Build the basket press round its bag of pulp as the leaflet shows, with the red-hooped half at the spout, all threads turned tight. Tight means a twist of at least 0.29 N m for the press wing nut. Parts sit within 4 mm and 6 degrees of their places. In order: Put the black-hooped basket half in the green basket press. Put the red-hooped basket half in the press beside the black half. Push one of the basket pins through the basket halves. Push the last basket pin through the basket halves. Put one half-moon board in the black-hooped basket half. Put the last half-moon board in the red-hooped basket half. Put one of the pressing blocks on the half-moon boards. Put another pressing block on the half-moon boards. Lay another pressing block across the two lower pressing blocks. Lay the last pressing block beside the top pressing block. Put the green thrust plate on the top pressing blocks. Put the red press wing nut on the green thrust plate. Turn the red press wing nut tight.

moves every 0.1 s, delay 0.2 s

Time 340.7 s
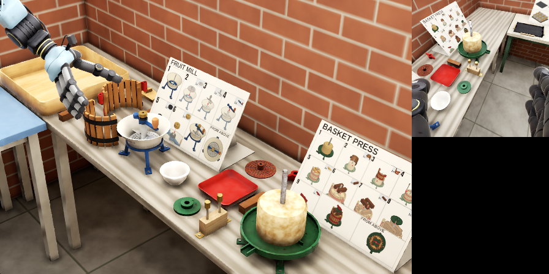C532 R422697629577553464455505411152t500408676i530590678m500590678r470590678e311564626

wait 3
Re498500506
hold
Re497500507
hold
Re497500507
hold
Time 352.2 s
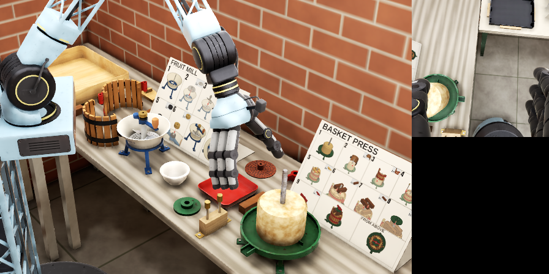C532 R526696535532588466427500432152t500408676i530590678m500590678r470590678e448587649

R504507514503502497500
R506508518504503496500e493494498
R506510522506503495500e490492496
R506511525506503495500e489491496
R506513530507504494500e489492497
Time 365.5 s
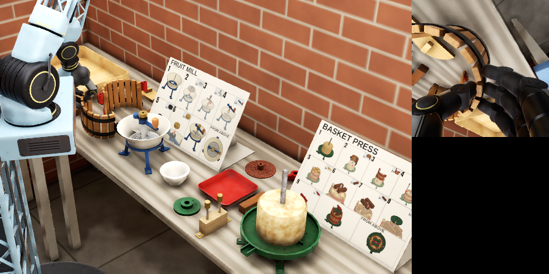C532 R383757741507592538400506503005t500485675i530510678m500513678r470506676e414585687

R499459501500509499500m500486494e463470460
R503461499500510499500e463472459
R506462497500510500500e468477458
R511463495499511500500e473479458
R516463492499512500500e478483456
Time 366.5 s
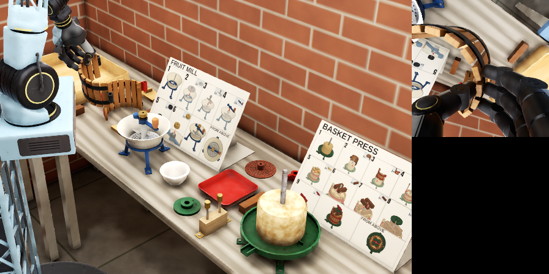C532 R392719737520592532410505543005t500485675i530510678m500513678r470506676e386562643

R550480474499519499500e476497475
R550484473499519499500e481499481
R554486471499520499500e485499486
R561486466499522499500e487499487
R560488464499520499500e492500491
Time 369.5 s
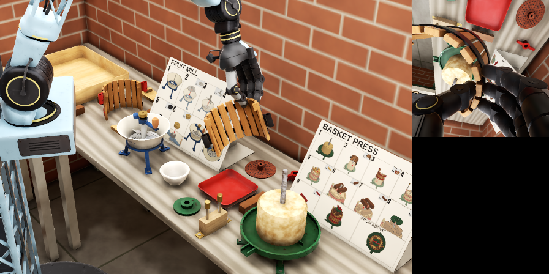C532 R535709636525593472566505575005t500484675i530509677m500513678r470506676e433575628

R544506462499520499500
R542506461499520499500
R539507461499520499500
R536508460499520500500
R534511458500520500500
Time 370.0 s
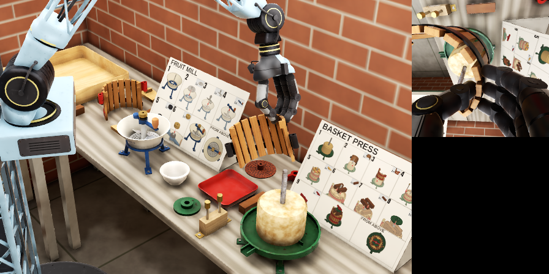C532 R557712617514593465588505548005t500484675i530509677m500513678r470506676e452587626

R532514457500520500500
R527517457500520499500
R522519462499518500500
R516520470499515500500
R511519481499510500500
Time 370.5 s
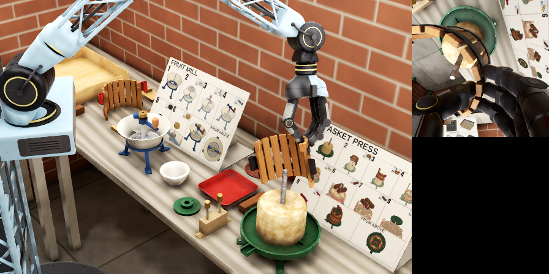C532 R572720596501593463599505514005t500484675i530509677m500513678r470506676e470604621

R505517490500506499500
R501513496
R500507499i500492497m500483492
hold
R499500501
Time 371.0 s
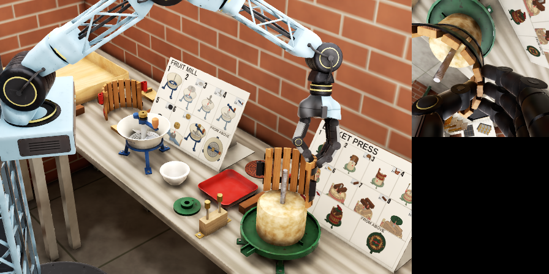C532 R576728588496593463600505501004t500485675i530509677m500513678r470507677e476612619

hold
hold
R500499500502500500500
R499496499505500499500
R499494497508499498500
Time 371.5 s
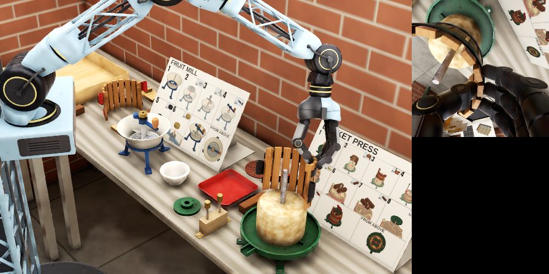C532 R576728588496593463600505501004t500485675i530509677m500513678r470507677e475611619

R499493497511499497500
R499495497512499497500
R499497497511500497500
R499498497509500498500
R500498499508500499500
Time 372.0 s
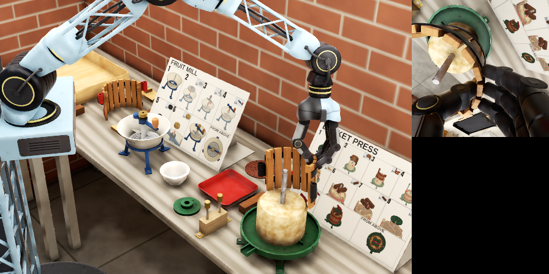C532 R575727588500598478600500503004t500485675i530510678m500513678r470506677e472608609

hold
R500498499
R499498500501500500500e499500493
Re499500494
hold
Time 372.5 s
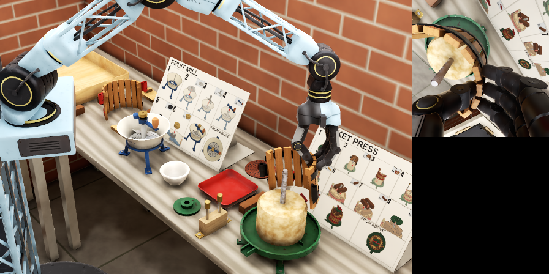C532 R576727587502599486600498503004t500485675i530510678m500512678r470506676e471607605

hold
hold
R502499500501499504500
R504500500501499507500
R505503500501500509500
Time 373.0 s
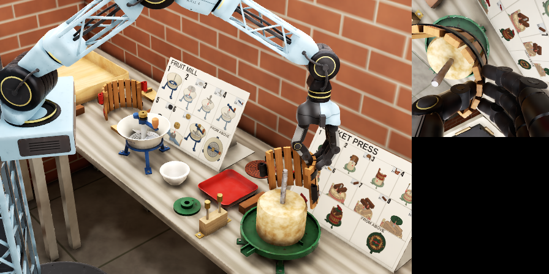C532 R575727587502599487600498503004t500485675i530510678m500512678r470506676e471608603

R504506500501500508500
R502511500501500506500
R501519500
R499526501
R499528500
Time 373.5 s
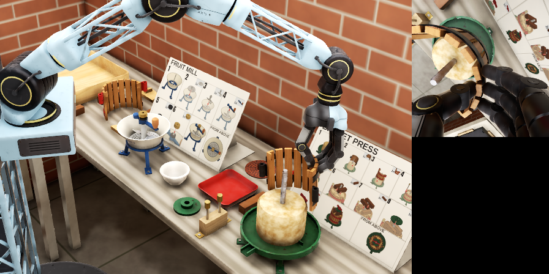C532 R577731587491599488599510503004t500484676i530509678m500512678r470506676e478618603

R499529500
R500529500
R499528500
R499526499
R498520498
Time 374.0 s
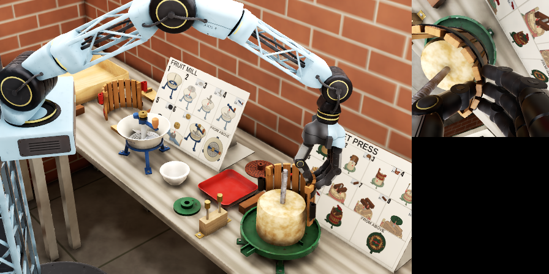C532 R577746587490599488599510503004t500484676i530509678m500512678r470506676e482624603

R498514498
R498506499
hold
hold
hold
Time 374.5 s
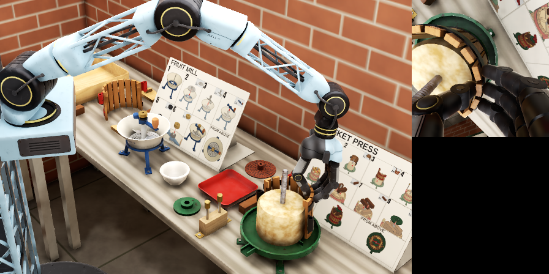C532 R576754586490599488599510503004t500484676i530509678m500512678r470506676e483627602

hold
Ri500493497m500482491r500495498
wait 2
R498497499501500501500
R497497497502500502500
R498498495502500503500
R499500496503500504500
R500501497503500504500
R500503498503500503500
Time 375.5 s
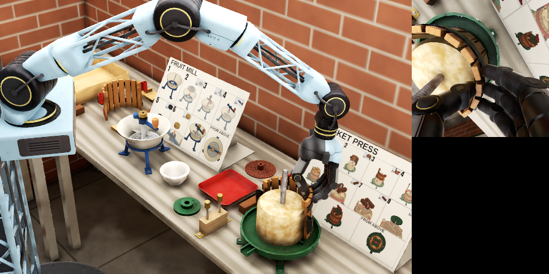C532 R576754585488599490599512504004t500484676i530510678m500512677r470506676e484629600

R500504498503500503500
R500503499503500503500
R500503499
R500503499
R500503499
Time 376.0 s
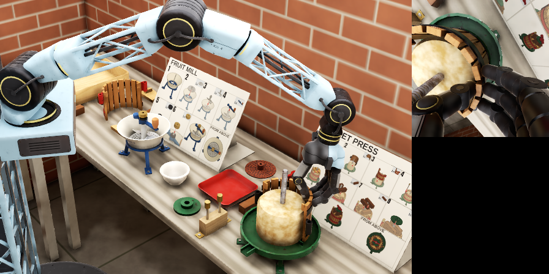C532 R576756584484598494599517504005t500484676i530510678m500512677r470506676e486633598

R500502499
hold
R499500500
hold
hold
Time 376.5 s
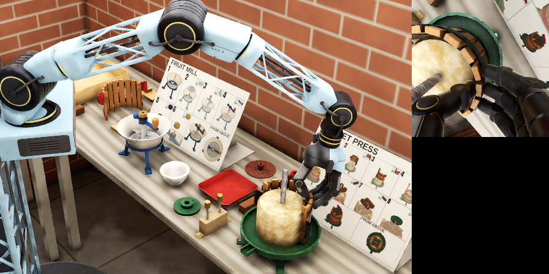C532 R576757584483598495598517504004t500484676i530509678m500512677r470506676e486634597

R499501500499500500500t500511495i500497499m500491496r500498499
Rt500499500i500499500m500499500r500499500
R499500500500500500500i500501500m500501500r500501500
hold
Rt500500499i500501500m500501500r500501500
Rt500499500i500501500m500501500r500502500
Rt500495500i500506500m500505500r500506500
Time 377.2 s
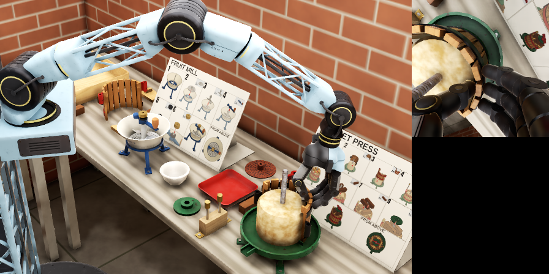C532 R575757584484598494599517504009t500482676i530511678m500514678r470507676e486634598

Rt500491500i500512500m500510500r500515501
Rm500509500r500513501
Rt500496500i500507500m500505500
Rm500501500r500504501
Rt500501500
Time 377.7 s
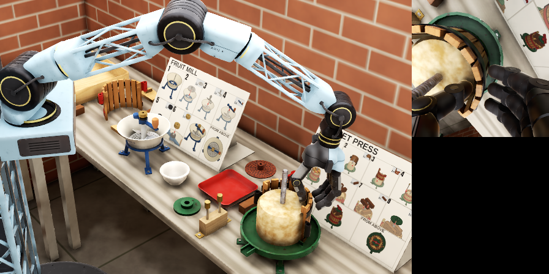C532 R575757584483598494598517504025t500474676i530522678m500523678r470521677e486634598

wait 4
R500489500t500496500i500504500m500503500r500504500
R500478501t500493500i500507500m500507500r500508500
R498471506500498499500t500491500i500509500m500508500r500509500
R494474514501496499500
R489475526501493497500t500496500
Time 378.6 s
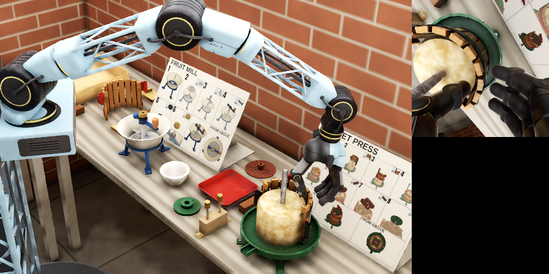C532 R575750585484599494599516505035t500470676i530528678m500528678r470528678e484630598

R483477537501491495500i500501500
R476479546502488493500e472453511
R470484549502486492500
R466488548503485491500
R463491548503486490500
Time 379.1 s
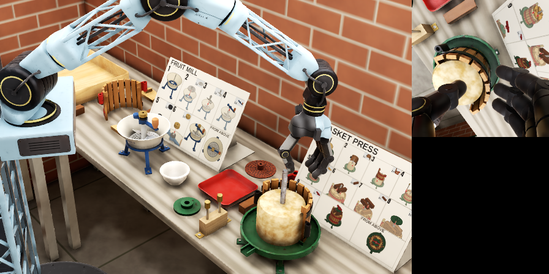C532 R566740603495600494597506522042t500466676i530532678m500531678r470532678e472609604

R462494548503486491500
R461497548503486491500
R462498547504486492500
R461499547504486492500
R461500545504487492500
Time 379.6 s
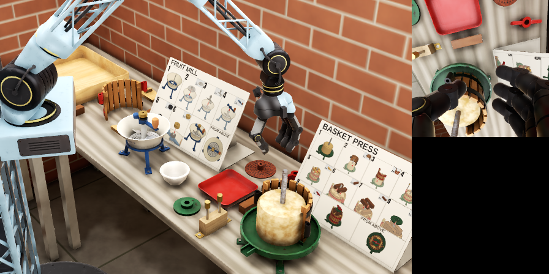C532 R550738625511599499590491544042t500466676i530532678m500531678r470532678e459594609

R460501546504487493500
R460501546503486494500
R461501546503486494500
R461502545503487495500
R461502545503487496500
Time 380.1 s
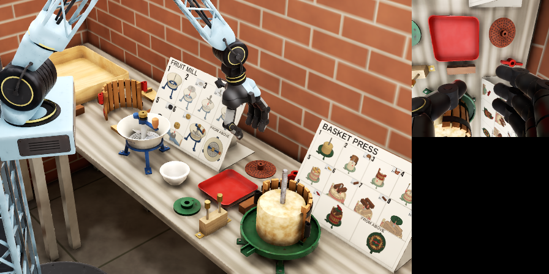C532 R529738651524597509573476564042t500466676i530532678m500531678r470532678e444581617

R460502545503486497500
R461502546503486497500
R461502546503487498500
R461503546502487498500
R461503546501487499500
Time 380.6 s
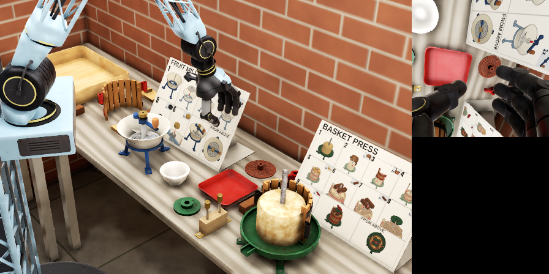C532 R511739672527595518556469577042t500466676i530532678m500531678r470532678e439578624

R461503546501487500500
R462502545501487501500
R462503545500487502500
R462503546500486503500
R461503547499486503500
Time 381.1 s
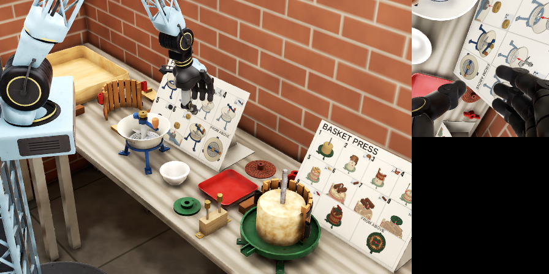C532 R490740697522594526536468588042t500466676i530532678m500531678r470532678e434576637

R462502545498487504500
R462502546498487504500
R462503547497487505500
R462503546497487505500e512511518
R462502547496487506500e513513519
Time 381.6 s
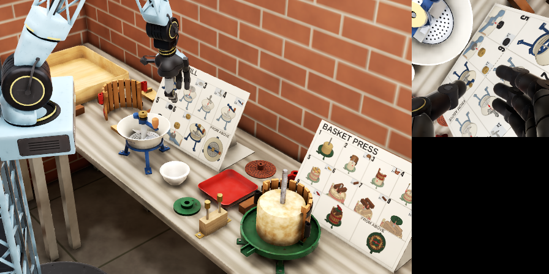C532 R470742720510596526516473595042t500466676i530532678m500531678r470532678e434578647

R462502546496487506500e514515522
R462502548495487506500e514517526
R462502548494488506500
R462503547494488507500
R462503547494487507500
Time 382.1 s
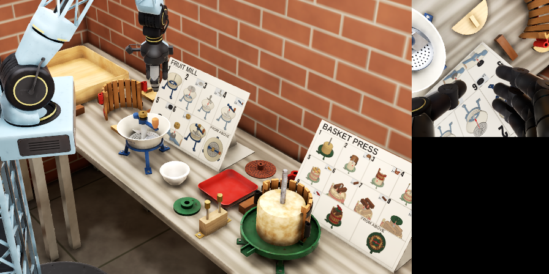C532 R451743744496598518497482598042t500466676i530532678m500531678r470532678e440585660

R463504547493487507500
R463504548492487507500
R462505548492487507500
R462506548492487507500
R462508547492487506500
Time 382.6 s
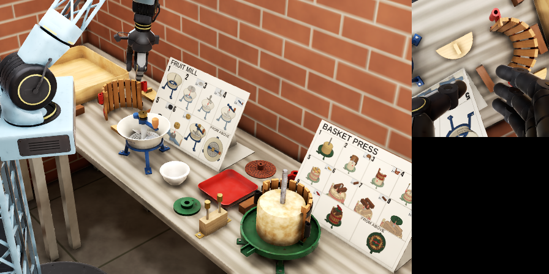C532 R432745768482598502476494597042t500466676i530532678m500531678r470532678e446600680

R462510547492487506500
R464513546492486506500
R466516543492486506500
R472518535493488505500
R478519526495490503500
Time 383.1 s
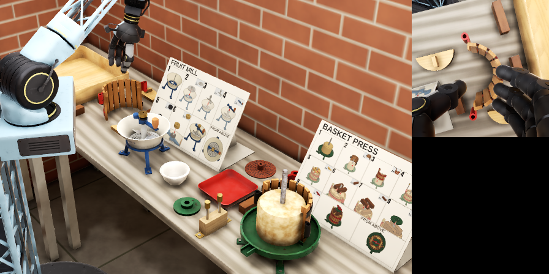C532 R415749788474595484456503590042t500466676i530532678m500531678r470532678e445618700

R488517515498494501500
R494515506
R499510501
hold
R500500500500500500500
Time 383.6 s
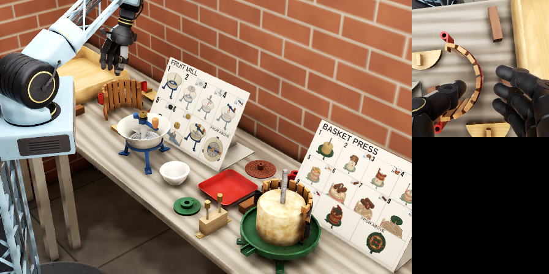C532 R407758798472593475446507584042t500466676i530532678m500531678r470532678e440636717

hold
hold
hold
hold
hold
R500500499
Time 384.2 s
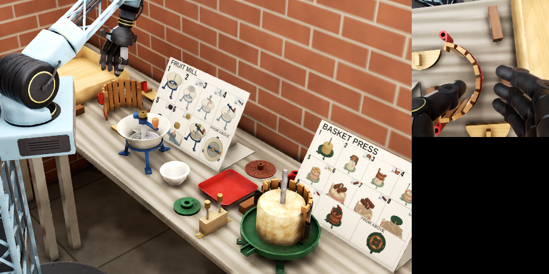C532 R407758798472593475446507584042t500466676i530532678m500531678r470532678e440636717

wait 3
R501508497501500501500
R501517494
R502525494e508515502
R501525498
R500523500
R500517500
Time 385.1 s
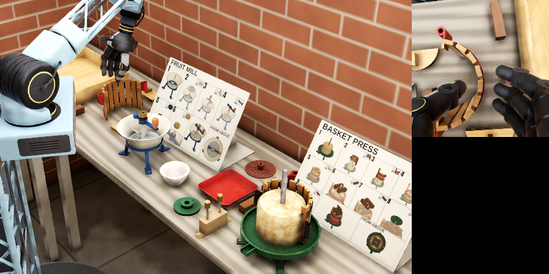C532 R408767796471593475446506584042t500466676i530532678m500531678r470532678e442640717

R500510499
R500504500
hold
hold
hold
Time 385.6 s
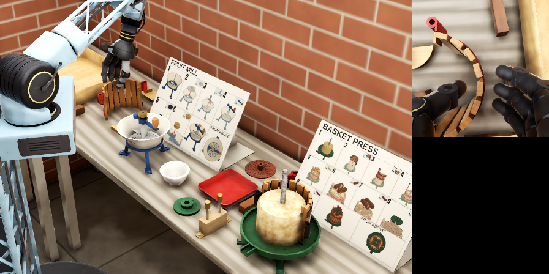C532 R408772796472593475446506584042t500466676i530532678m500531678r470532678e443643719

Rt500504500i500497500m500497500r500496500
Rt500505500i500495500m500495500r500495500
Rt500505500r500495500
Rt500505500i500495500m500495500r500495500
Rt500505500i500495500m500495500r500495500
Rt500505500i500495500r500495500
Rt500505500i500495500m500495500r500495500
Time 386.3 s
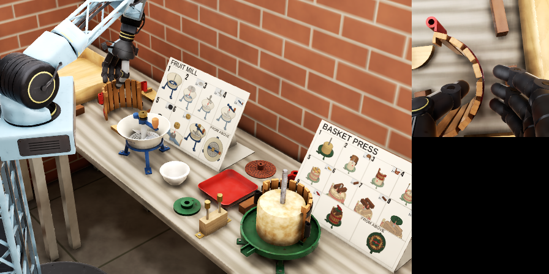C532 R408772796472593475446506584031t500472676i530526678m500526678r470526678e443643719

Rt500505500i500495500m500495500r500495500
Rt500505500i500495500r500495500
Rt500505500i500495500m500495500r500495500
Rt500505500i500495500m500495500r500495500
Rt500505500i500495500r500495500
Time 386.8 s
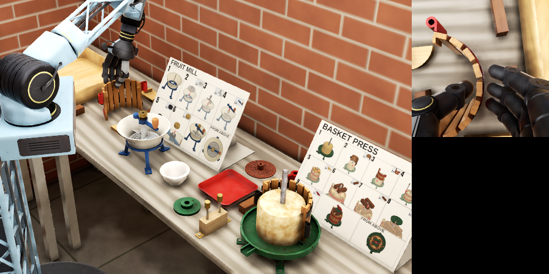C532 R408772796472593475446506584017t500479676i530519678m500519678r470519678e443643719

Rt500505500i500495500m500495500r500495500
Rt500505500i500495500m500495500r500495500
Rt500499500i500495500m500495500r500495500
Rt500499500i500495500m500500499r500495500
Rt500502499i500500499m500498499r500499500
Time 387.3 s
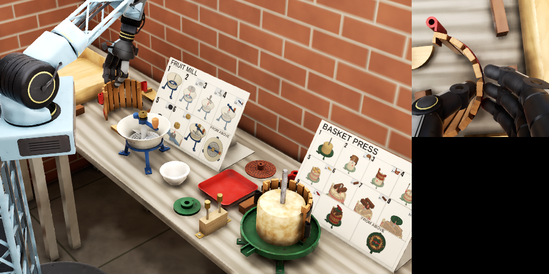C532 R408772796472593475446506584007t500483676i530513678m500514678r470512678e443643719

Rt500511496i500497498m500495498r500497498
Rt500520492i500493497m500490497r500493496
Rt500524488i500490495m500487495r500489494
Rt500523489i500490496r500489495
R500499500m500487495
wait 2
R500488500
R501477499500501500500
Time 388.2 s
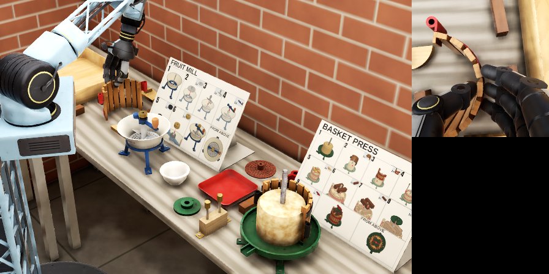C532 R408772796471593475446505584004t500485676i530509677m500513678r470509677e443643718

R504469496500505500500
R509467491499509500500
R515466487499514500500
R519465483499517500500
R522465479500520500500
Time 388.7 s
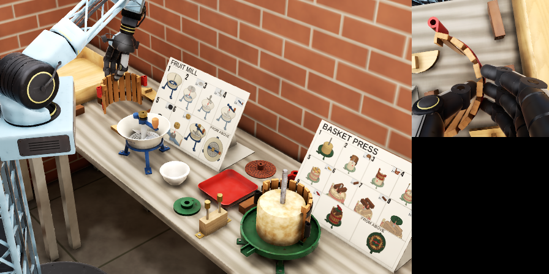C532 R410760794469593478453505588004t500485676i530509677m500513678r470509677e445632711

R525464477500521500500
R526465475499521500500
R528465473499521501500
R529467472499521501500
R530467472499521500500
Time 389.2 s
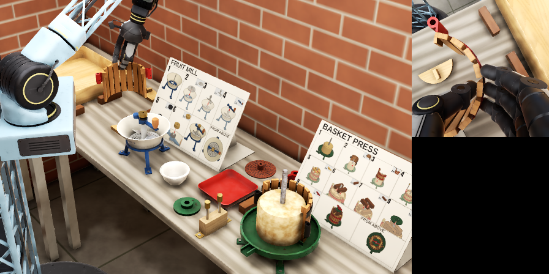C532 R421743784464593490486505599004t500485676i530509677m500513678r470509677e449613692

R529468471499520500500
R529469470499520500500e500470457
R530471468499520501500e498472457
R531471467499521501500e493472458
R530472466499521500500
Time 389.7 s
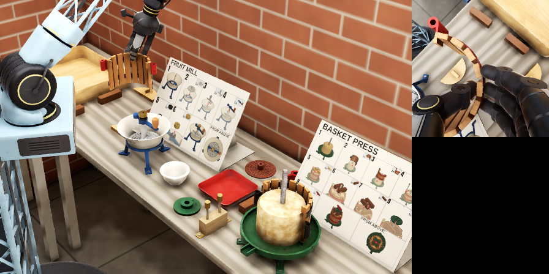C532 R436728770463593504522505597004t500485676i530508677m500513678r470509677e449597670

R529474466500521500500
R528477464500520500500
R528479463499520501500
R526481463499521501500
R525483462499521501500
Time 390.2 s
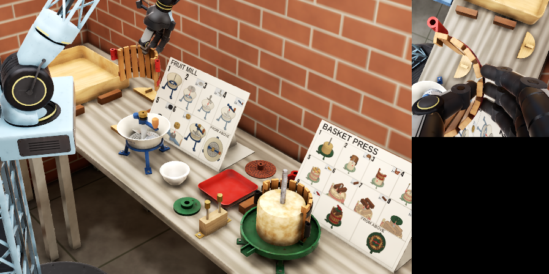C532 R450716753467593517555504583004t500485676i530508677m500513678r470509677e441583650

R524485460499521500500
R525486459499520500500
R524487459499520500500
R524488458500521501500
R523489457500521501500
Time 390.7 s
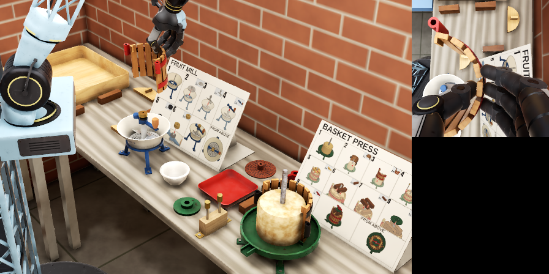C532 R463708733475593528581505558004t500485676i530508677m500513678r470509677e429573636

R523490456499521500500
R523490456499520500500
R522490456499520501500
R523491455499521501500
R523491455499521500500i500490495r500490496
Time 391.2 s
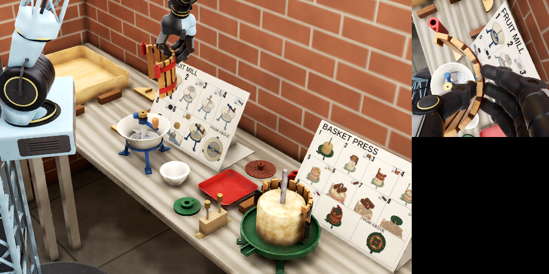C532 R474704714485593535596505528004t500485676i530508677m500513678r470509677e418568628

R522492455499521500500
R522491455500521500500
R522492455500520500500
R522492455499521500500
R522492455499521501500
